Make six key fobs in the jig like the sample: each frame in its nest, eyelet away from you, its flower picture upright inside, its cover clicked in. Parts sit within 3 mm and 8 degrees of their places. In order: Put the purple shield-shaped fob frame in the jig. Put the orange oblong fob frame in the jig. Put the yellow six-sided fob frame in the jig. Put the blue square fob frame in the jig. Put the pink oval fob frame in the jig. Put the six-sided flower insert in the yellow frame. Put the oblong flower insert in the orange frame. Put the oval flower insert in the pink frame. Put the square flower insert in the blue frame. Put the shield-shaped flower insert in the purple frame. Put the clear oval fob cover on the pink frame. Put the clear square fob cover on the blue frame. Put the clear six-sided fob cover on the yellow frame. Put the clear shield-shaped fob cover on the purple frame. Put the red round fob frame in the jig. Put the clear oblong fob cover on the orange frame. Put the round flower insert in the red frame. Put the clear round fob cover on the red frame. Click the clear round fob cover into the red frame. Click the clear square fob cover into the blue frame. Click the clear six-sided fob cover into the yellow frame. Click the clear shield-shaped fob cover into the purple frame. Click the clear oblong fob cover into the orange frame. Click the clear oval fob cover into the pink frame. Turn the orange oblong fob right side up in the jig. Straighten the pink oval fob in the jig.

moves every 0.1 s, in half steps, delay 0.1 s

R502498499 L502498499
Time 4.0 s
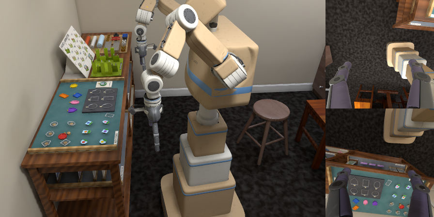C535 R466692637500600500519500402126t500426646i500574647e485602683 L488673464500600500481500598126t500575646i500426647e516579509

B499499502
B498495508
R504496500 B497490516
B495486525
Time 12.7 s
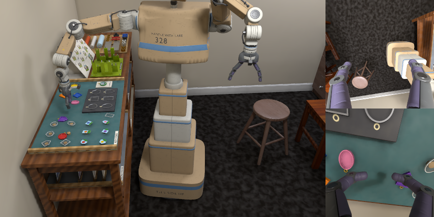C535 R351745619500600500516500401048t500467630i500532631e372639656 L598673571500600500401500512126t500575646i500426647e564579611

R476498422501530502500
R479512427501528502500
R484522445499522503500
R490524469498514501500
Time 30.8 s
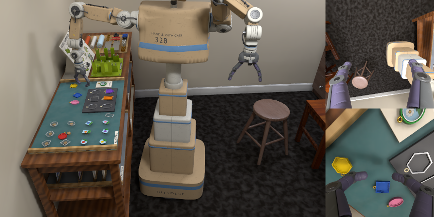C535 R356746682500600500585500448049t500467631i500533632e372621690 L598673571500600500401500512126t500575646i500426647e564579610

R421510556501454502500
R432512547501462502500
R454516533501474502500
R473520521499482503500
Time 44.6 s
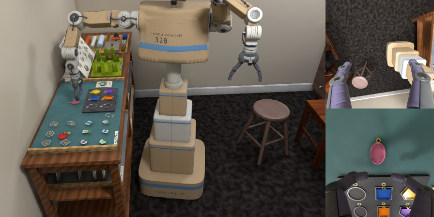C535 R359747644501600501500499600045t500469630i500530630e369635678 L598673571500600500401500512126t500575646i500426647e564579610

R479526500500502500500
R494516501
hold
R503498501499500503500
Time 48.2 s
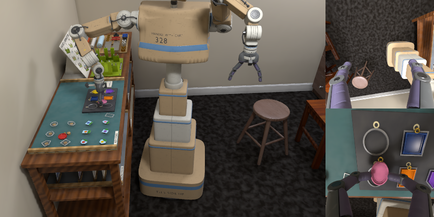C535 R402747630499600501495499600032t500475630i500524631e372652666 L598673571500600500401500512126t500575646i500426647e564579610

R521516498
hold
hold
hold
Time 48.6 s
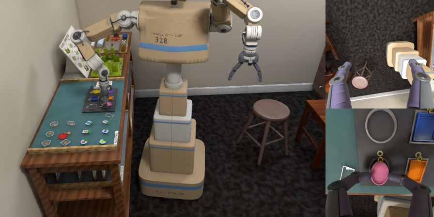C535 R407750629499600501495499600032t500475630i500524631e374657663 L598673571500600500401500512126t500575646i500426647e564579611

R501506502499496498500
R498512501499494498500
R498512501
R501506502
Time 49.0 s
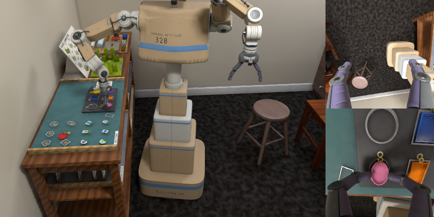C535 R407752629500600500492500600032t500475630i500524631e374657663 L598673571500600500401500512126t500575646i500426647e564579610

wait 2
Rt500503499i500496499
Rt500501500i500498500
Rt500499500i500501500
Rt500496500i500503500
Ri500504500
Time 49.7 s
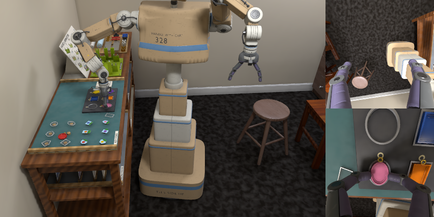C535 R407753629500600500492500600033t500474630i500524630e375657663 L598673571500600500401500512126t500575646i500426647e564579610

hold
Rt500499500
hold
R503494501
R503484501
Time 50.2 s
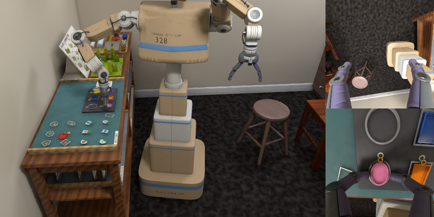C535 R407753629500600500492500600040t500471630i500528631e375657663 L598673571500600500401500512126t500575646i500426647e564579610

R503474501
R501464502
R501456502
R501460502
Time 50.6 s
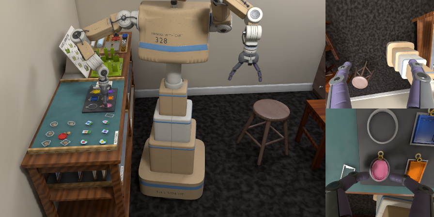C535 R407748629500600500492500600040t500471630i500528631e374655663 L598673571500600500401500512126t500575646i500426647e564579610

R501468502
R502482504
hold
hold
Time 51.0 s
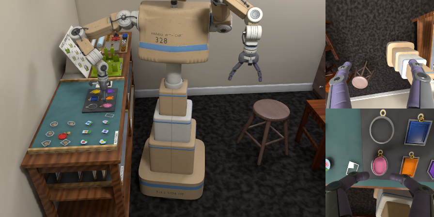C535 R407742629500600500492500600040t500471630i500528631e373652664 L598673571500600500401500512126t500575646i500426647e564579610

hold
B501500501
B505500503
B512500505
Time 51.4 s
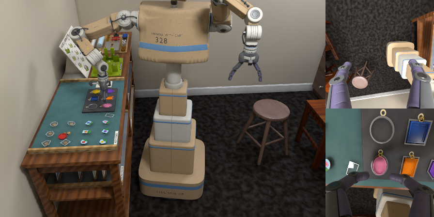C535 R407742628500600500492500600040t500471630i500528631e373652663 L599673571500600500401500511126t500575646i500426647e564579610

B518500508
R501498497 B524500510
B529500512
B534501515
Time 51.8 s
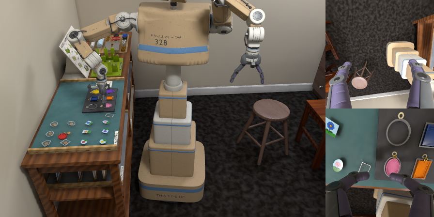C535 R407742617500600500489500599040t500471630i500528631e372653653 L600673564500600500400500509126t500575646i500426647e565579604

B538501517
B541501518
B544501519
B546501520
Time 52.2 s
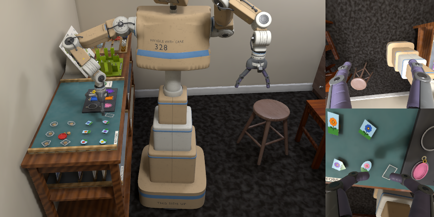C535 R409742595500600500484500599040t500471630i500528631e372653630 L604673552500600500400500504126t500575646i500426647e567579591

B547501520
B548501521
B546501520
B545501519
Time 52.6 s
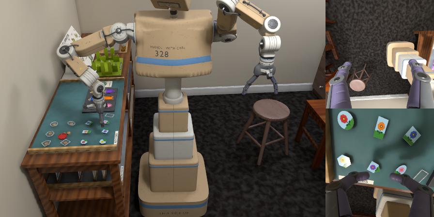C535 R412742569500600500478500598040t500471630i500528631e373652602 L610673538500600500400500498126t500575646i500426647e570579575

B542501518
B540501518
B535501516
B530500513
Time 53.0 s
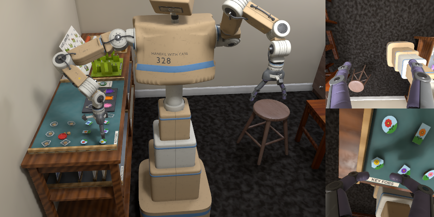C535 R416742546500600500473500596040t500471630i500528631e376652576 L615673526500600500400500492126t500575646i500426647e573579560

B526500511
B520500508
B514500506
B508500504
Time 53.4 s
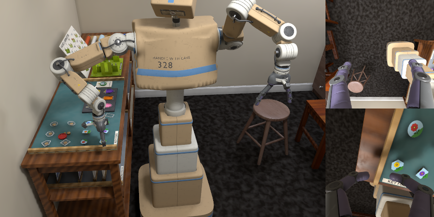C535 R419742533500600500470500595040t500471630i500528631e378652561 L618673519500600500401500489126t500575646i500426647e576579551

hold
hold
hold
hold
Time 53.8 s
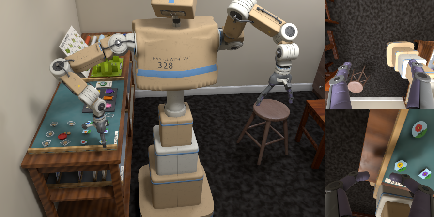C535 R419742532500600500470500595040t500471630i500528631e378652558 L619673519500600500401500489126t500575646i500426647e576579549

hold
Rt500499501i500502501
Rt500491509i500510509
Rt500477516i500527516
